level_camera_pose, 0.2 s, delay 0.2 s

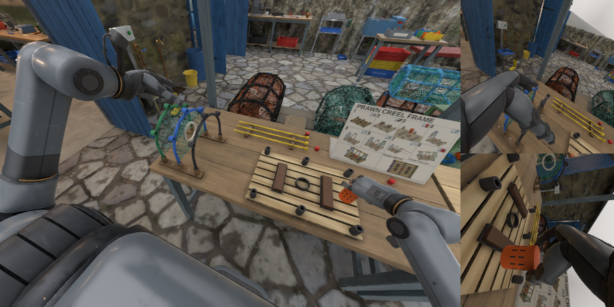R 461 503 287, 43 70 57, -73 -11 68, 31, tips 16 12 123, 26 76 125, 6 45 63, -14 42 57. L -168 219 439, 71 63 32, 45 -6 -89, 96, tips 17 13 122, 29 -106 123, 6 -107 125, -18 -107 121. Base. Camera 659, 0 74 67, 100 0 0
R615626322543570557427489568031t500500500i500500500m500500500r500500500 L458555360571563532545494411096t500500500i500500500m500500500r500500500 B500500500

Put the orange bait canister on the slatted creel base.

R596624337542570557427489568016t502516498i499484497r500499500
